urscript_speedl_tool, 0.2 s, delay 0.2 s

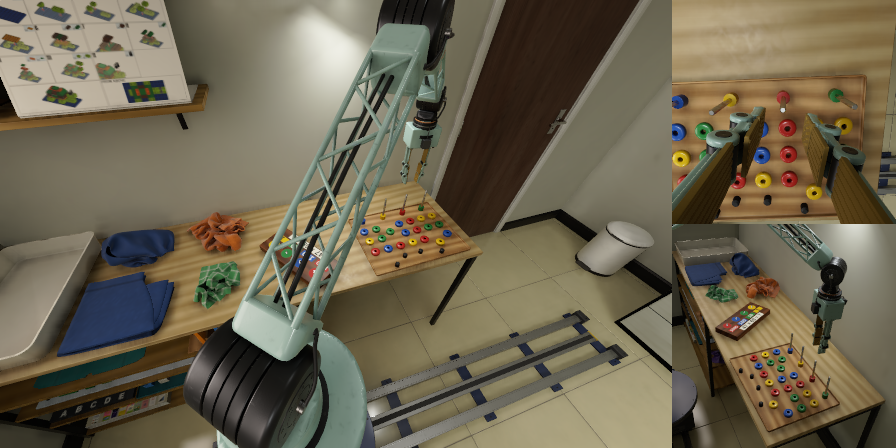R 343 625 955, 0 100 0, 99 0 13, 46. Base. Head -108 44. Camera 851, 0 69 72, 100 0 0

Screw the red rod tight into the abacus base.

speedl(in_tool([0.000, 0.000, 0.088, 0.00, 0.00, 0.00]), a=5)
rq_move(189)
set_base([0.000, 0.000, 0.00])
set_head([0.00, 0.00])
